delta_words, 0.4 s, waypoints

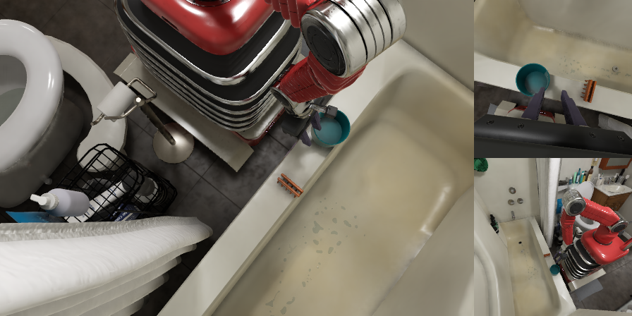R 215 1215 237, 32 92 -22, -55 -1 -84, 42. Camera 1749, 0 99 14, 100 0 0

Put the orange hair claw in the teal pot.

R left 68 down 20 near 104 tipnear 1 cw 8 tipright 2 open 18
